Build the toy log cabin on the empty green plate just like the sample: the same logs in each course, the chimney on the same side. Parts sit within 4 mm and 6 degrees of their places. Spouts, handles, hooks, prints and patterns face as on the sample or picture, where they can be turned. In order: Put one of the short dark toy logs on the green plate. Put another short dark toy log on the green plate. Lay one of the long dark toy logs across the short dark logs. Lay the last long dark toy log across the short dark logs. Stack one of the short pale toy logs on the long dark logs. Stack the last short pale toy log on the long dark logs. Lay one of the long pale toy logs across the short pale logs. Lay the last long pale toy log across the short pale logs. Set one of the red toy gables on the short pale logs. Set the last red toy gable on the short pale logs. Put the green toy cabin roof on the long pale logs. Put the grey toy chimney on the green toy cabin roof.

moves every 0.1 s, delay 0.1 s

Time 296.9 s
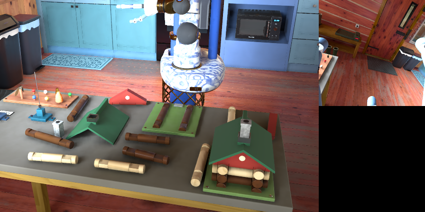C526 R466573660407507535536514592142t500418647i571541647m429541647e542532708

hold
B502497498
B507489494
B514477488
B520466483
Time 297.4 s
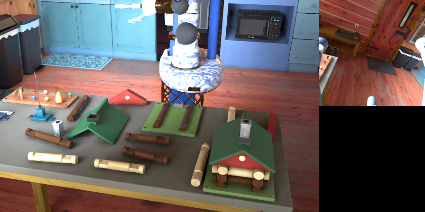C526 R463573659407507536537514592142t500418647i571541647m429541647e541532707

B525456478
B529450474
B532445471
B533443470
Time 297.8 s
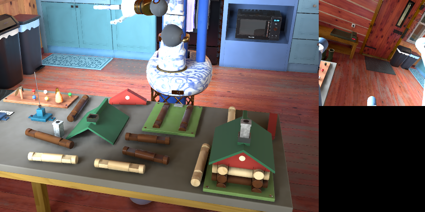C526 R440573654410507542543514589142t500418647i571541647m429541647e523532697

B533444471
B530448473
B527454476
B522462480
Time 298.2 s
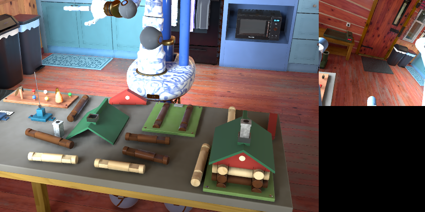C526 R412573649414507550550514585142t500418647i571541647m429541647e498532686

B516472486
B510483492
hold
hold
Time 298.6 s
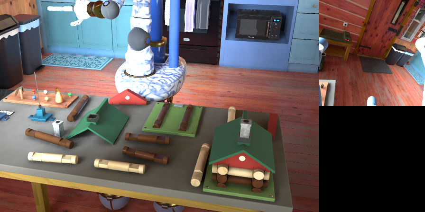C526 R399573648416507553553514583142t500418647i571541647m429541647e483532681

hold
hold
hold
hold
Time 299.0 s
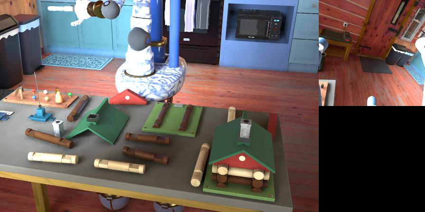C526 R399573648415507553553514583142t500418647i571541647m429541647e483532681

R507505490496500498500t500502500i499499500m501499500
R514510478492500495500t500507500i494497500m506497500
R521515466489500493500t500512500i490494500m510494500
R524519460487500492500t500511500i490495500m510495500
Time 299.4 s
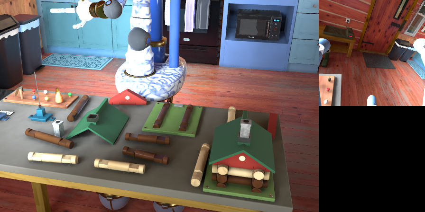C526 R403576642416515552554518582138t500423647i566538647m434538647e482532679

R526521457485501491500t500508499i491495499m509495499
R527521457485501491500t500506500i491495500m509495500
R527521457485501490500t500505500i491494500m509494500
R527522457485501490500t500506500i490494500m510494500
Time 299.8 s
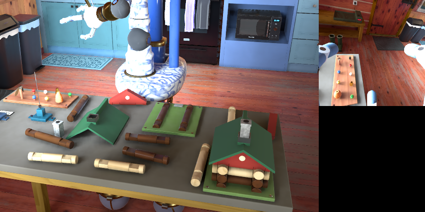C526 R415586624419536547557527577111t500435647i554532647m446532647e478531670

R527522456484502490500t500507500i490494500m510494500
R527522456484502490500t500508500i490494500m510494500
R527522457485502490500t500508500i490494500m510494500
R527522457485503490500t500508500i496498500m504498500
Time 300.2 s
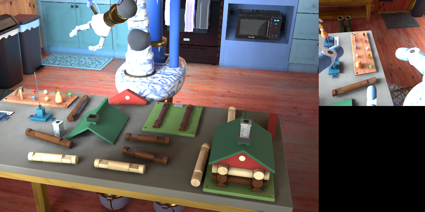C526 R427595606427556539564535569087t500444647i542524647m458524647e475533659

R527522456485503489500t500508500i496498500m504498500
R526522456485503489500t500508500
R526522457486503489500t500502500i495497499m505497499
R527523456486504489500t500512498i482490495m518490495
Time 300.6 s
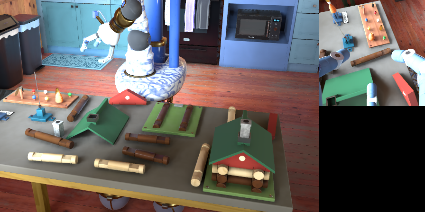C526 R439605588438573529572537558073t500453647i537522647m462522647e472536648

R526523457486504489500t500504500i499500500m501500500
R526523457486504489500t500511498i492495498m508495498
R526523457486504489500t500498501i509505502m491505502
R526523457486505488500
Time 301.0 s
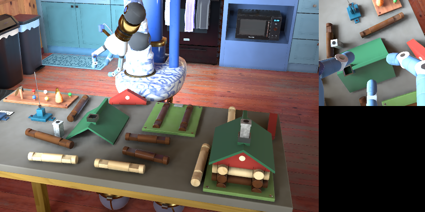C526 R450615569452586518581535547053t500462646i529517645m471517645e470540637

R526523457486505488500
R526523457486504488500
R526524456487505488500
R526524456487505487500
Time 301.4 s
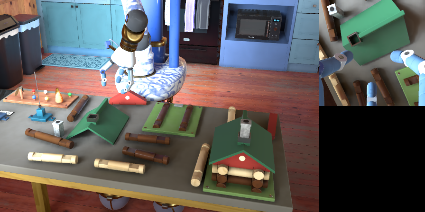C526 R462625551468595504589528535068t500458647i536521647m464521647e469546628

R526524456487505487500
R526524458487505487500
R526524457488505487500
R526525457488505487500
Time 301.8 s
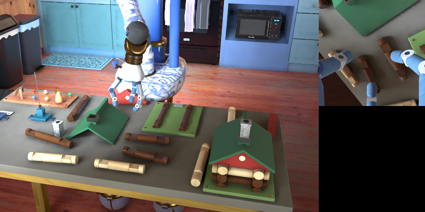C526 R474635533486598490596516524068t500458647i537521647m463521647e468553618

R525526457488505487500
R524526459489505487500
R521524464491505488500
R517521471492504490500
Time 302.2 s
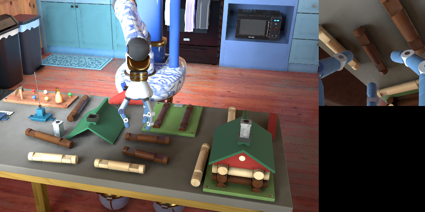C526 R485645515503597476599501516068t500458647i537521647m463521647e467563608

R510513483494502494500
hold
R499500499
hold
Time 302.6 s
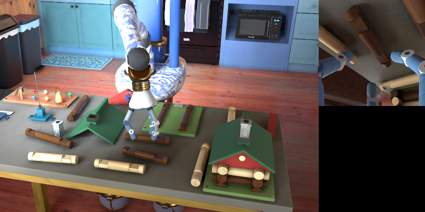C526 R489650509509595471599495514068t500458647i537521647m463521647e467569604

R499502499
R498509497
R497517494
R496522493
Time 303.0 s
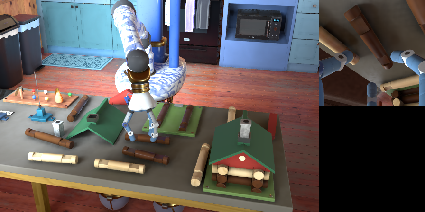C526 R488652508509595470599495514068t500458647i537521647m463521647e467570604

R496523494499500500500t500503500i498499500m502499500
R497520497t500505500i496497500m504497500
R498518499t500505500
R500515500t500504500i496497500m504498500
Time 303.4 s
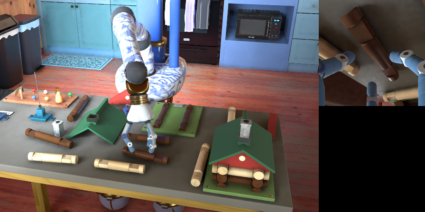C526 R487661506509595470599495514063t500462647i534520647m466520647e466575601

R500514500t500503499
R500511501t500506498i493496498m507496498
R500508501t500504500i496498500m504498500
R500505500t500507500i493496500m507496500
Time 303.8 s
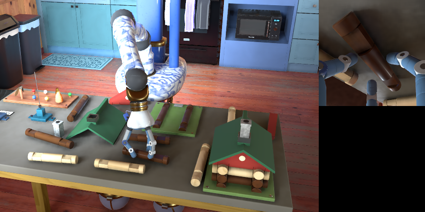C526 R487667506509595469599495514050t500467646i529516646m471517646e466578599

R500504500t500510501i491495501m509495501
R500502500t500511500i490495500m510494500
Rt500499499i499499499m500500499
Rt500501498i494496496m502500498
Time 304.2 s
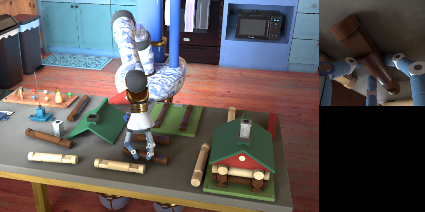C526 R487668506509595469599495514036t500475647i525515648m478512647e466578599

Rt500503497i491494495m503500497
R500498500i492495497
R501490502t500505499i491494497m506499499
R503482506500499500500
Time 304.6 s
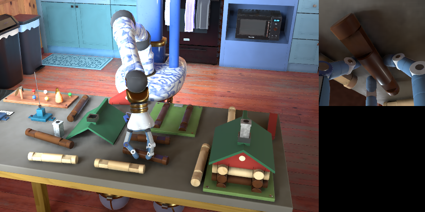C526 R487668506509595469599495514036t500474645i524514646m478512645e466578599

R507475517501497499500m506500499
R512474529502496498500i491493497
R516476539502496498500
R519480545503495498500
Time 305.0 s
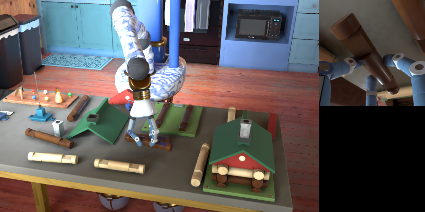C526 R491658515512595471598493518035t500475646i525514647m479511645e465570604

R521486547503494498500
R521490548503494498500
R521493549504494497500i491493496m505501499
R521496549504494497500
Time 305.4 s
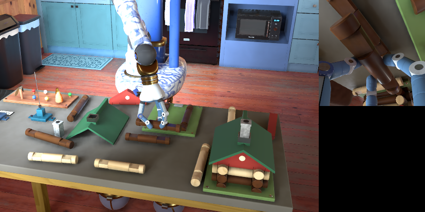C526 R500653534516595475596490525035t500475646i525514647m479511645e465556616

R521502548504494498500
R521507547504495498500
R517514538503496498500m504502499
R511518526502497499500
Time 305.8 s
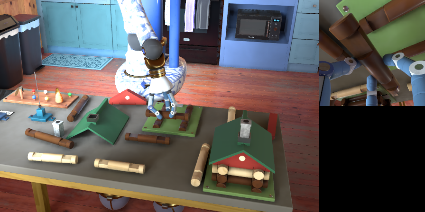C526 R508654554521596480594486531035t500475646i525513647m480512645e465548625

R506514514502498499500
hold
hold
hold
